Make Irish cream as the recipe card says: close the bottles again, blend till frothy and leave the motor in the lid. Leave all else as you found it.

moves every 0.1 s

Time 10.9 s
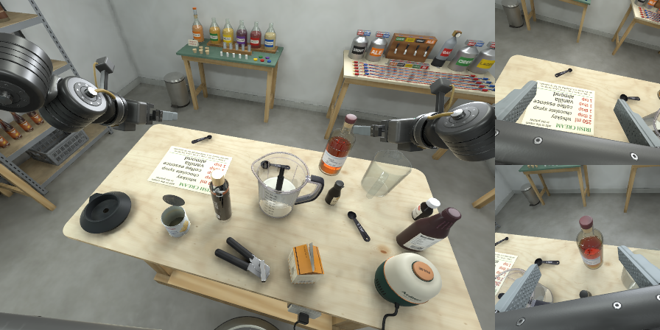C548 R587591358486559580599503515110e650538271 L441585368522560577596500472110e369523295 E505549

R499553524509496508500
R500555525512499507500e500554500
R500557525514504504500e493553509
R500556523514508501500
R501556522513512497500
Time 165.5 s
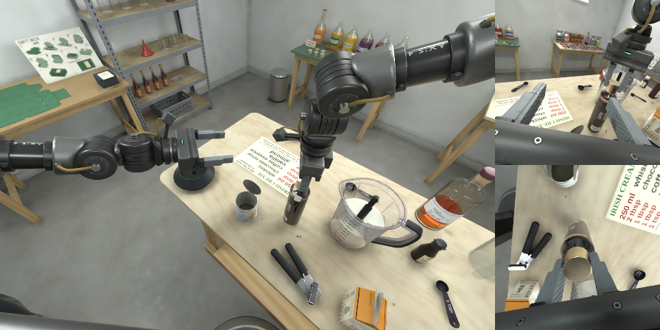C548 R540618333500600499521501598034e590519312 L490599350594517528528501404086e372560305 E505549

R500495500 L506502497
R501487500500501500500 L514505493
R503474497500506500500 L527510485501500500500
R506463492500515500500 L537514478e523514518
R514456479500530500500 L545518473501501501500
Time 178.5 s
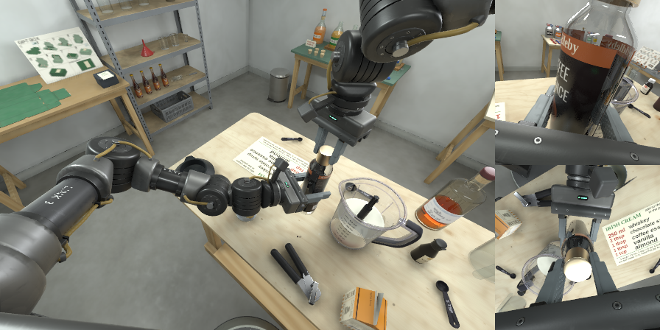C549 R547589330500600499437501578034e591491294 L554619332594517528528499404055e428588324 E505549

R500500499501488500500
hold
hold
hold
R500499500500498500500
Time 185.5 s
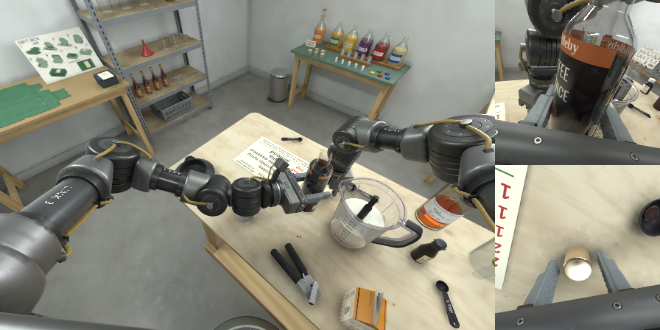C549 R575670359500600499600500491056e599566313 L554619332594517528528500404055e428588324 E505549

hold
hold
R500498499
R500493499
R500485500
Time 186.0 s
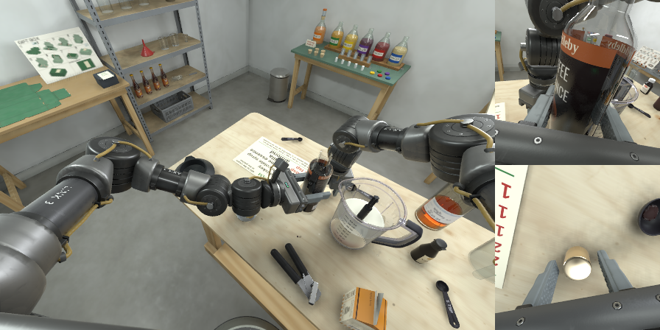C549 R575669359500600499600500491056e599566313 L554619332594517528528500404055e428588324 E505549

R501472504500496502500
R504463510501491504497
R513465523502482508500
R525473534505474512500
R539479533509467514496
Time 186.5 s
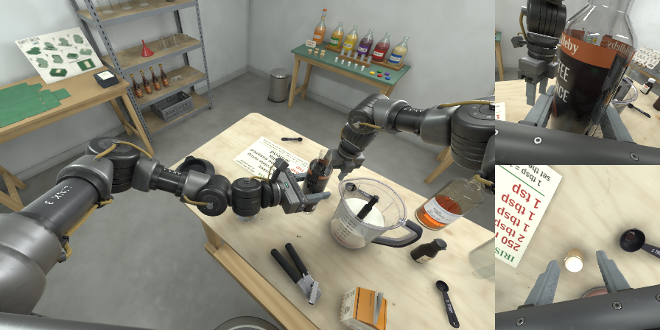C548 R581654368489599501598511514053e603557313 L554618332594517528528500404055e428588324 E505549

R548482521513463514493
R552484500517463512500
R551487483520465510500
R546489471521468507500
R538493467520472505500e558500451
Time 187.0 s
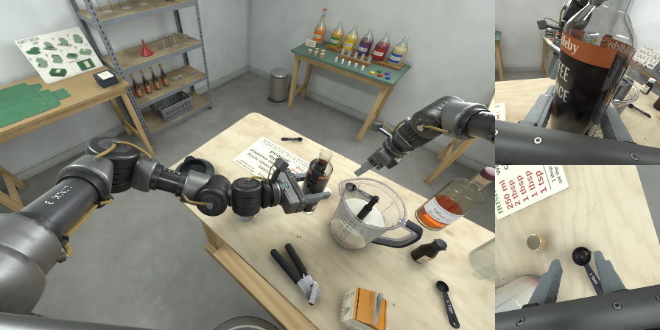C549 R605647367466593515568513572046e627552298 L554619332594517528528500404055e428588324 E505549

R523498475516479503500e540506461
R512503485512486501500
R503502496
R500502498502498500500
R499500500
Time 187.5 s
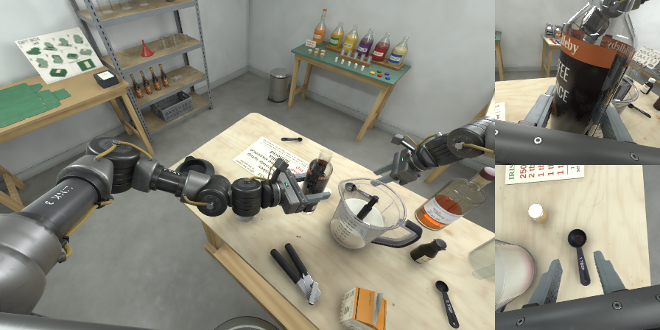C549 R612647360459588523551500586046e639554287 L554619332594517528528500404055e428588324 E505549

hold
hold
hold
hold
hold
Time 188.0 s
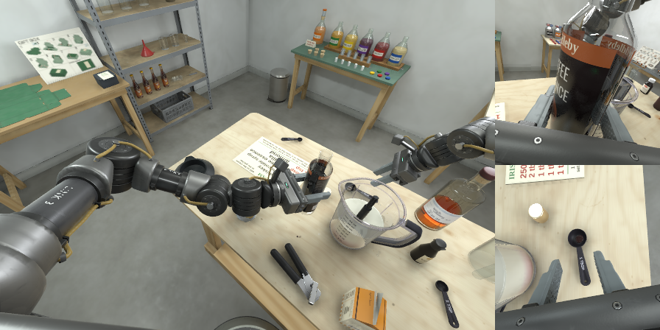C549 R612647360459588523551501586046e639554287 L554619332594517528528500404055e428588324 E505549

R500505499
R500512498
R500524497500501500500
R500533498500502500500
R501537498
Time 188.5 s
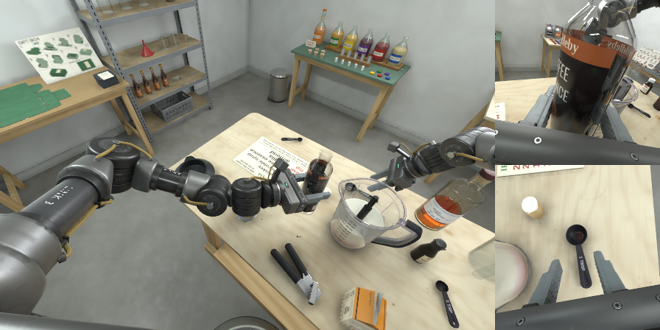C548 R612656359459588524552501586046e638559288 L554619332594517528528500404055e428588324 E505549

R501535499
R500528499
R499521499
R499513499
R500508499
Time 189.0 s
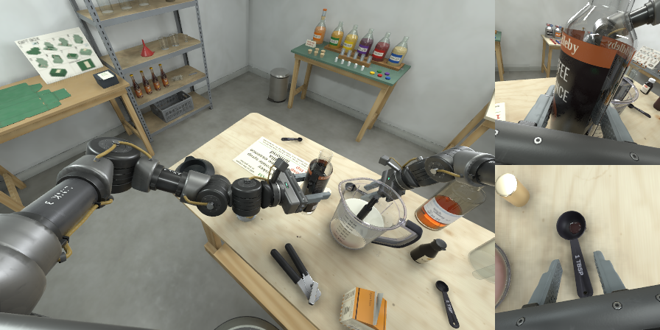C549 R612670359459588524552501585046e634569290 L554619332594517528528500404055e428588324 E505549

hold
hold
hold
R500499500500500500496
hold
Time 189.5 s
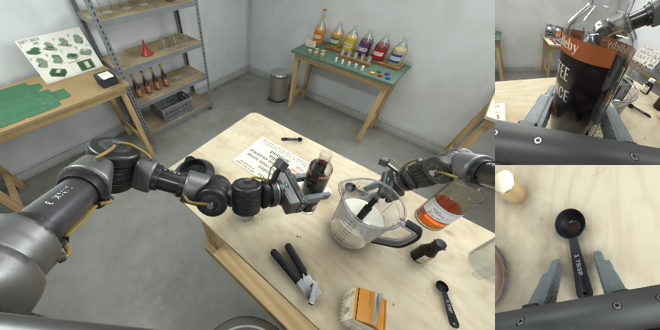C549 R612670359460588524552501585046e634570290 L554619332594517528528500404055e428588324 E505549

hold
hold
R499500499500500500496
hold
R500499499500500500496
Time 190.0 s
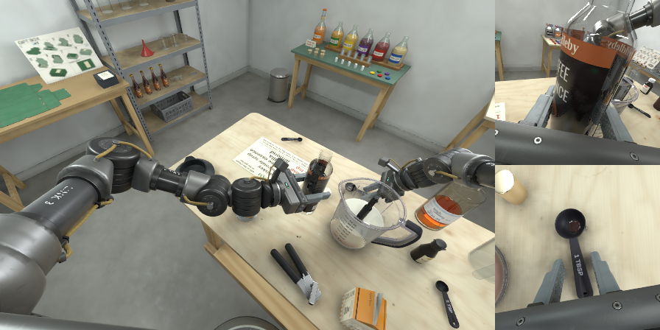C549 R612671359459588524552501585038e634570290 L554619332594517528528500404055e428588324 E505549

hold
R500499500500500500496
hold
R499500499500500500496
hold
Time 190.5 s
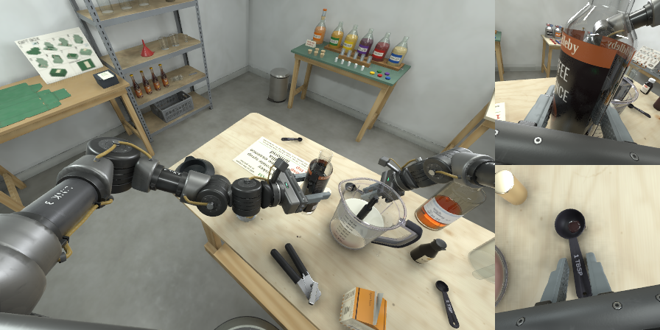C549 R612671359459588524552501585026e634570290 L554619332594517528528500404055e428588324 E505549

R500499499500500500496
R500499500
R500499500500500500496
hold
R500500499500500500496
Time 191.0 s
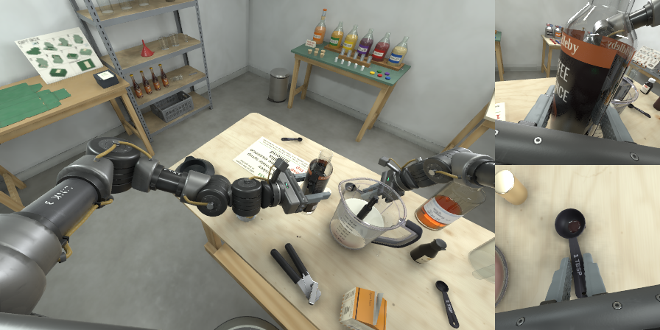C549 R612671359459588524552501585018e634570290 L554619332594517528528500404055e428588324 E505549

hold
hold
hold
R500500500501500500496
hold
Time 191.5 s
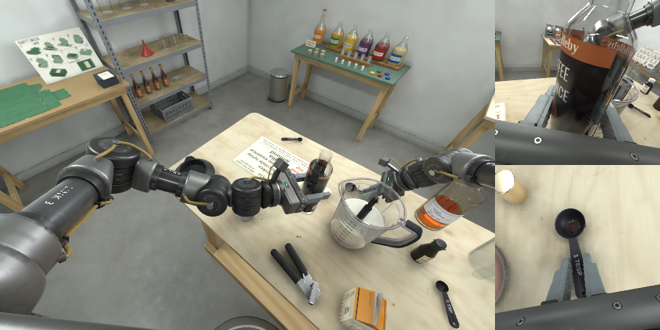C549 R612671359459588524552501585017e634570290 L554619332594517528528500404055e428588324 E505549

hold
R499494500500500500500 L505497492496501499500
R499487500 L511495482490503498500
R500475500 L520490466481505497500
R500464498 L527486453474507497500e522497503
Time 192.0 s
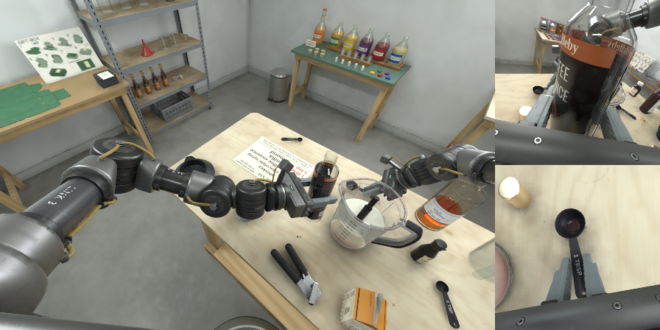C549 R612666359460588524552501585017e636566289 L558617325596519522525486404055e431588323 E505549

R498450498500499500500 L532481444469509496500e529496503
R497442497499498500500 L535479441467510495500e533500500
R496437496499497500500 L538480443465510495500e537508495
R494437494499496500500 L540484447465509495500e540515490
R493437491500495500500 L543493453468508495500e544520485
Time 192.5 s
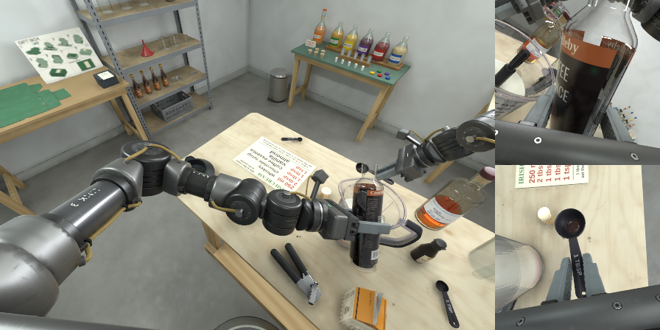C549 R611637357459588523549501587017e642548283 L576609298599516495507433426055e448590323 E505549

R492437489500494501500 L544500458474507496500
R492438486499494501500 L534503469484504498500
R492438485499493500500 L522501479492502499500
R491438483499492500500e501464486 L508500490
R490440479499491500500e500465485
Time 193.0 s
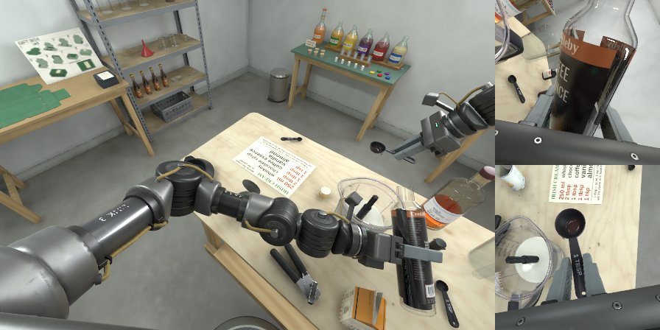C548 R607606351456588518539500592017e644530276 L591609283598509485500416446055e463598315 E505549

R489448469499488500500
R489462459499486500500 L499499500499500500500
R489493454499485501500
R489524455499486501500e515518482
R489543460499488501500e515528486
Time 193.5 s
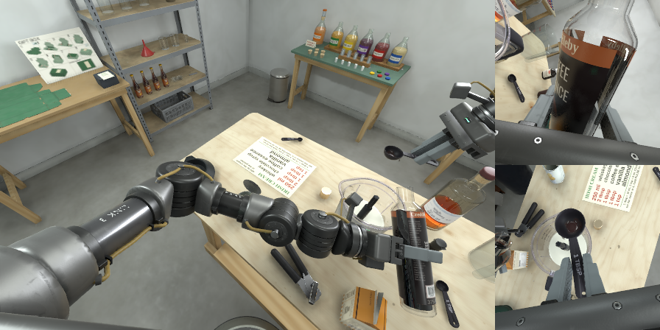C548 R602595332454588508518501598017e650525265 L592609283598509485500415447055e464598316 E505549

R489544467499491501500
R490531475499493500500
R492515482500496500500
R495504489500498500500
R497501495500499500500
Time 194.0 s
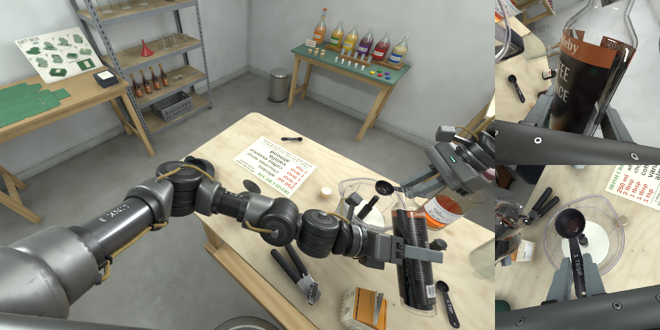C549 R598609320453588502507502600017e653533260 L592609283598509485500415447055e464598315 E505549

hold
hold
hold
hold
hold
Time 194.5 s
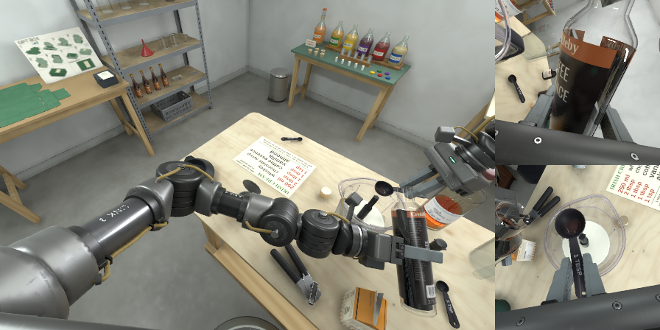C549 R598609320453588502507502600017e653533261 L591609283598509485500415447055e463598315 E505549

R499498499
R499499499
hold
hold
hold
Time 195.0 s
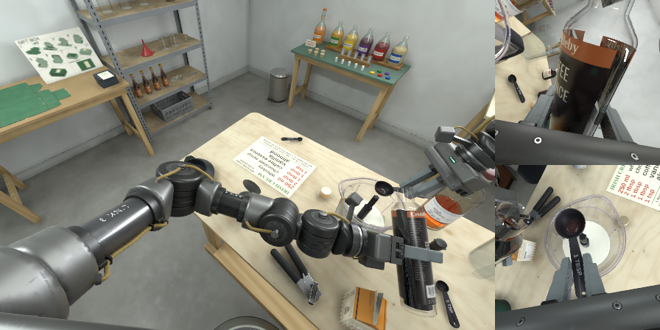C549 R598608320453588502507502600017e653533261 L591609283598509485500415447055e463598315 E505549

hold
hold
hold
hold
hold
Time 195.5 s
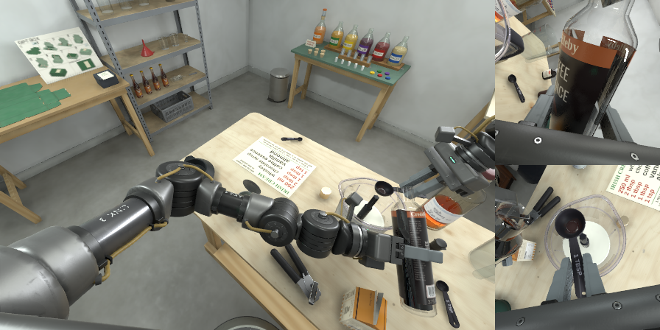C549 R598608320453588502507502600017e653533261 L591609283598509485500415447055e463598315 E505549

hold
hold
hold
L500499502495500500500
L500500504490500500500
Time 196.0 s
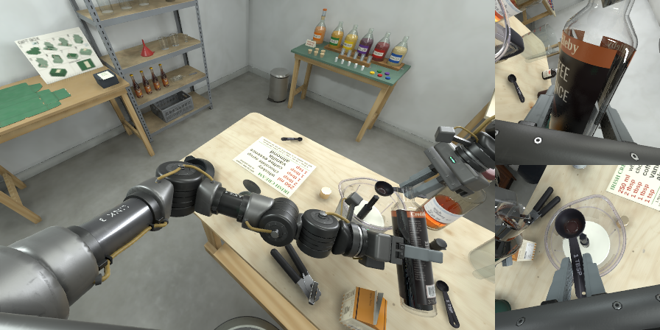C548 R598608320453588502507502600017e653533261 L592609283598509484500414449055e463598315 E505549

L500502506487500500500
L499502507487500500500
L499498505487500500500
L499494502487500500500
L500492500489500500500
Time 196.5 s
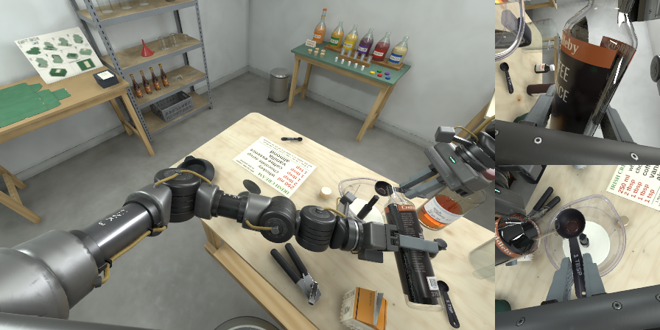C549 R598608320453588502507502600017e653533261 L592609286598505482500405469055e462602313 E505549

L499492499492499500500
L499493498494500500500
L499495499496500500500
hold
hold
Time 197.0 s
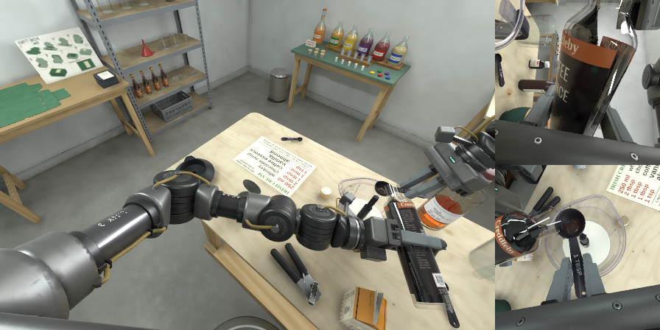C549 R598608320453588502507502600017e653533261 L592607286598504483500402479055e462602313 E505549

hold
hold
hold
L499497499498500500500
L499496499497500500500
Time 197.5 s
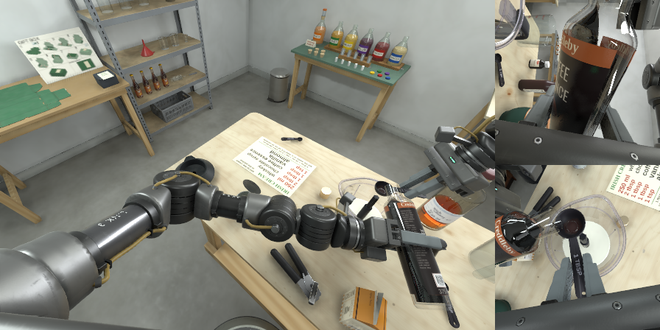C549 R598608320453588502507502600017e653533261 L592607286598504482500402479055e462602313 E505549

L500496499
hold
hold
L499499500
hold
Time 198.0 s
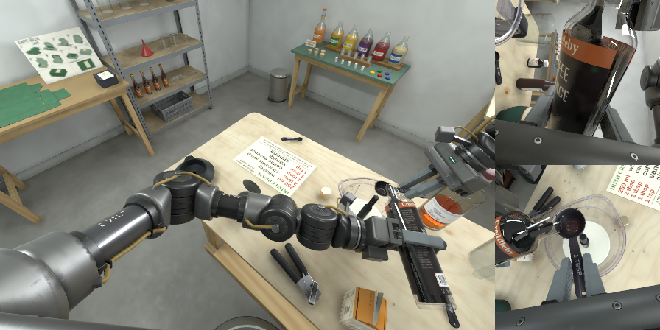C549 R598608320453588502507502600017e653533261 L592606286598504482500402481055e462602313 E505549

hold
hold
hold
hold
L499497499498500499500
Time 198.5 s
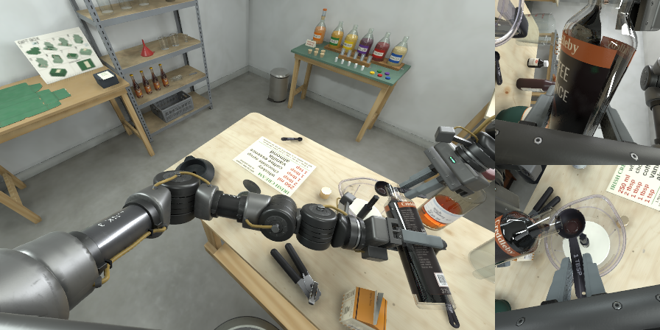C549 R598608320453588502507502600017e653533261 L592606286598504482500402481055e462602313 E505549

L499496499497500499500
L499496499497500500500
hold
hold
L500499500
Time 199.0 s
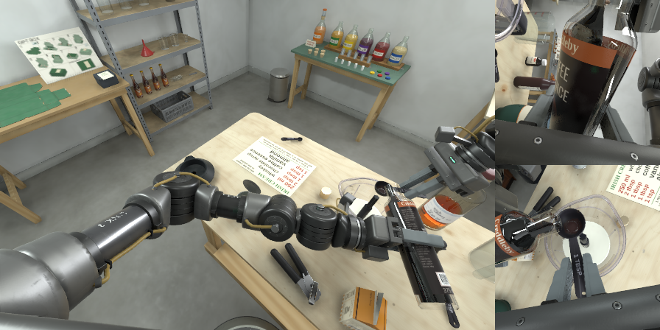C549 R598608320453588502507502600017e653533261 L592605285598503482500401484055e462603313 E505549

hold
hold
hold
L499498499
L499497499499500500500
